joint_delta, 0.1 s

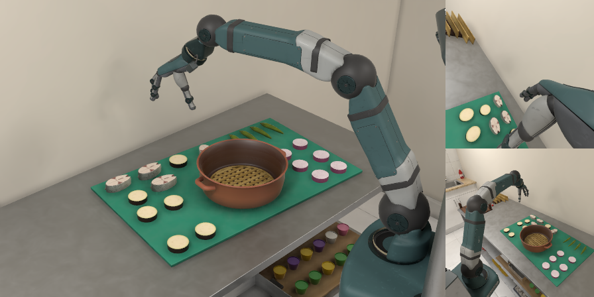R joints 0 21 69 54 0, 685 10 345, 0 0 -100, 100 0 0, 96, tips 15 -12 123, 21 106 124, 4 106 125. Torso joints 586. Base. Camera -131 1222 1080, 41 -75 -52, -88 -48 0

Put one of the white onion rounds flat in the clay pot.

R499496505498501500 B516500487
